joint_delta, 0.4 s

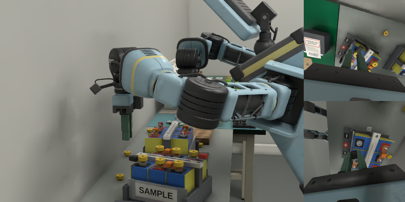R joints 142 9 -95 106 -72 84 -28, 393 32 176, -1 0 -100, 84 55 -1, 17. L joints 138 73 -89 109 99 -103 48, 456 404 203, 0 0 -100, 18 -98 0, 16. Torso joints 330. Base. Camera -34 1432 511, 37 -91 -18, -93 -37 -2

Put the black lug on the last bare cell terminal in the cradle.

R502435468434502469656483 L501500500500501500500500 B500500500
